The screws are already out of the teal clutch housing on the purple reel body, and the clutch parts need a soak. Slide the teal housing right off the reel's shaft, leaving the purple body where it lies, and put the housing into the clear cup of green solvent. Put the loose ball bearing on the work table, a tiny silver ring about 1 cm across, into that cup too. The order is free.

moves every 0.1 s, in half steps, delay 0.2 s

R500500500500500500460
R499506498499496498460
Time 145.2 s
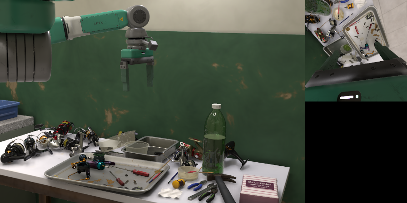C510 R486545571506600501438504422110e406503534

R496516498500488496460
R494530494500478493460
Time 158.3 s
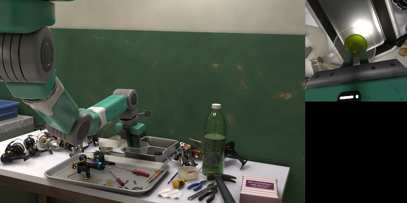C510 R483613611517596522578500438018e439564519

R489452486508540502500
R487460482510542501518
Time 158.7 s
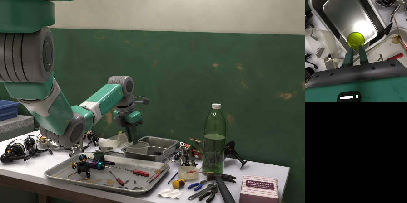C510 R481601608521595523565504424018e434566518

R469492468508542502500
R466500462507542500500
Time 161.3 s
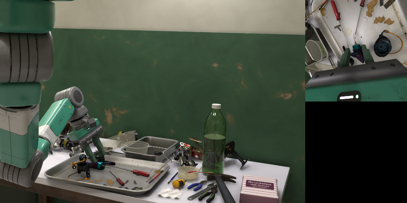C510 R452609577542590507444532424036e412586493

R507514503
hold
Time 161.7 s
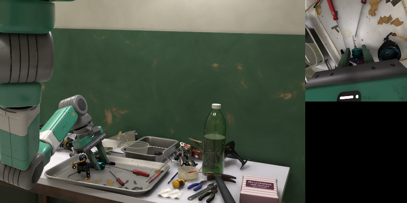C510 R456616578542590508445532423036e413587492

R499500498500500500464
hold
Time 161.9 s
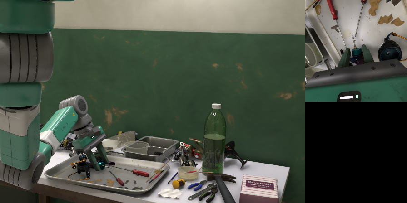C510 R456616578542590508445532423036e413587492

hold
hold
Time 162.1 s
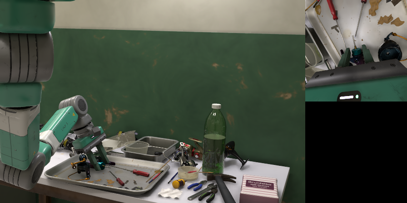C510 R456616578542590508445532423032e413587492

hold
hold
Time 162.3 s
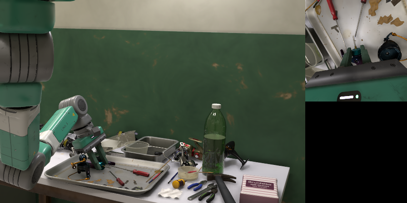C510 R455616578542590508445532423026e413587492

R500502500499500498500
R500504500497502495500
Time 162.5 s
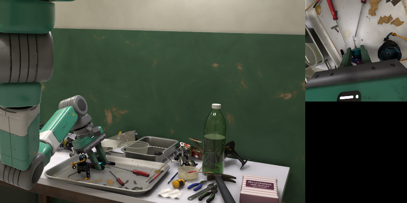C510 R455616578542590508445532423026e413587492

R500504500491504489500
R499504498488508484500
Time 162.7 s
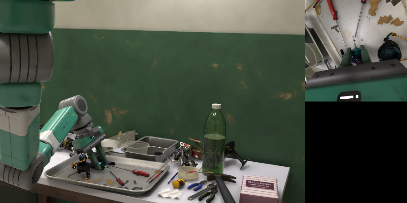C510 R455616578543590508445533423026e413587492

R499502498486508480500
R499502498486508480500
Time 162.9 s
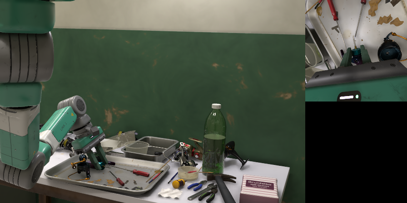C510 R456616578546589505445533423027e413586493

R502504499489506486500
R502506499
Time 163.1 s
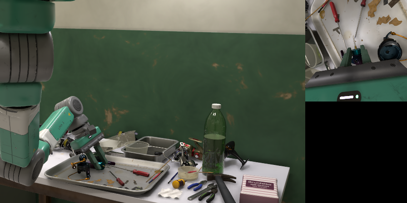C510 R455616578551586500445533423026e412585495

R500502500504498507500
R502502499509494515500
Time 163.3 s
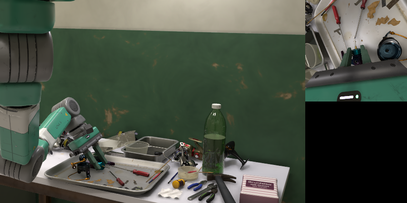C510 R455616578556583495445533423026e412584497

hold
R503500498503498505500
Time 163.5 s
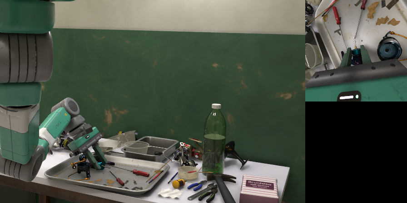C510 R455616578555583495445532423026e412584496

R503498498
R509498495
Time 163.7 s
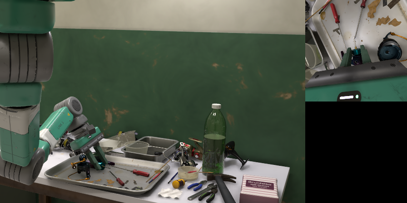C510 R456616578552586499445532423026e412585495

R513500490
R513500490
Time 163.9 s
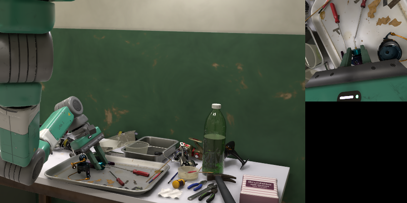C510 R456616578551586499444532423026e412585495

hold
R503498498
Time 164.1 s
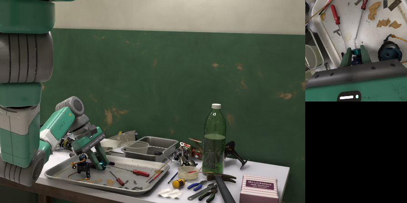C510 R457616577551586499444532423026e413586494

hold
hold
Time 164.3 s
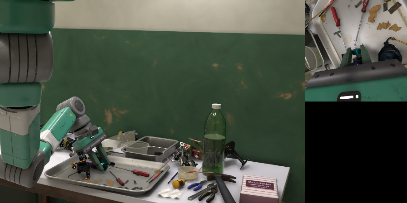C510 R458616576551586499444532423026e413586493

hold
R507500496
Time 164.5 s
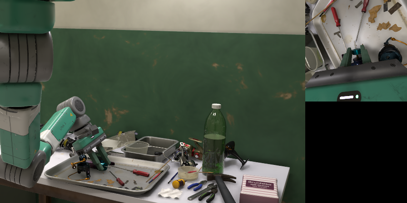C510 R458616576551586499444532423026e413586494

R513498490
R521496485
